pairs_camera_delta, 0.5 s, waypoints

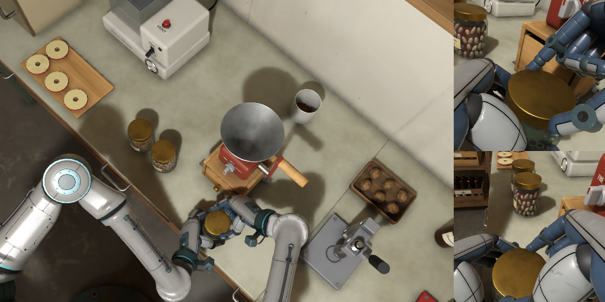R -18 181 1098, -59 48 65, -36 -87 32, 33, tips 19 10 123, 18 83 123, 7 32 70, -8 29 64, -17 31 56. L -28 201 1143, 65 -3 76, 39 87 -29, 63, tips 20 -9 123, 21 -88 123, 3 -86 123, -13 -84 120, -27 -84 106. Camera 1195, 10 -34 -93

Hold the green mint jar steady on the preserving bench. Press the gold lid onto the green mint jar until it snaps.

R: position x=-1 y=+4 z=+10 grip=-15 thumb thumb_x=+3 thumb_y=+43 thumb_z=-14 index index_x=+2 index_y=-46 index_z=-11 middle middle_x=+0 middle_y=+0 middle_z=+0 ring ring_x=+0 ring_y=+0 ring_z=-1 little little_x=+1 little_y=+0 little_z=+1 | L: position x=-1 y=+1 z=+4 rotation rx=+0.1 ry=-0.5 rz=+0.2 grip=-15 thumb thumb_x=-4 thumb_y=-44 thumb_z=-15 index index_x=+0 index_y=+21 index_z=+0 middle middle_x=+1 middle_y=+16 middle_z=-3 ring ring_x=+0 ring_y=+6 ring_z=+0
